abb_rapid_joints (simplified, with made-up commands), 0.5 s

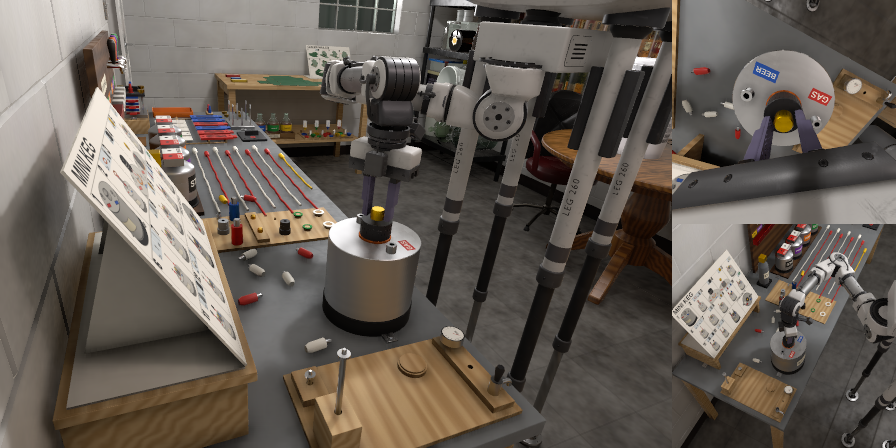R joints 60 92 -77 129 100 -98 -132, 602 31 212, 0 0 -100, -39 92 0, 32. Torso joints 656. Base. Camera 1104 533 518, -57 -70 -43, -80 60 7
MoveAbsJ [59.9,92.4,-77.4,129.5,99.8,-97.9,-132.2], v10, fine, tool0;
g_MoveTo 31.7;
Set_torso [655.7];
Set_base [0.0,0.0,0.0];

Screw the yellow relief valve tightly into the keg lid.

MoveAbsJ [59.9,92.4,-77.4,129.5,99.8,-98.0,-132.2], v10, fine, tool0;
g_MoveTo 13.7;
Set_base [-0.2,-0.1,0.0];
